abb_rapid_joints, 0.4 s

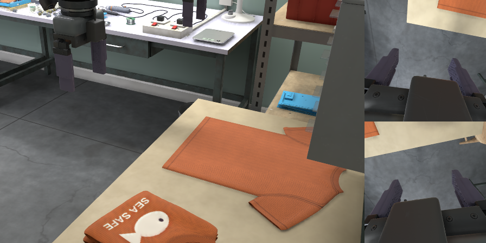R joints 16 5 20 82 -5 -100 -15, 504 -407 1061, 0 0 -100, 0 -100 0, 94. L joints 15 -3 -12 84 2 -100 11, 511 145 1058, 0 0 -100, 0 -100 0, 94. Torso joints 712. Base. Camera 978 -1013 1366, -35 81 -47, 91 41 4
T_ROB_R: MoveAbsJ [16.4,5.2,19.8,82.4,-5.0,-99.6,-15.4], vmax, fine, tool0;
T_ROB_R: g_MoveTo 94.0;
T_ROB_L: MoveAbsJ [15.1,-3.1,-12.1,84.4,1.6,-99.8,10.9], vmax, fine, tool0;
T_ROB_L: g_MoveTo 94.0;
Set_torso [711.8];
Set_base [0.0,0.0,0.0];

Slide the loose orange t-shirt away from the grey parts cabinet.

T_ROB_R: MoveAbsJ [16.3,4.9,19.7,82.5,-5.0,-99.6,-15.3], vmax, fine, tool0;
T_ROB_L: MoveAbsJ [15.0,-2.9,-12.0,84.5,1.6,-99.9,10.8], vmax, fine, tool0;
Set_base [5.8,-57.7,-0.1];
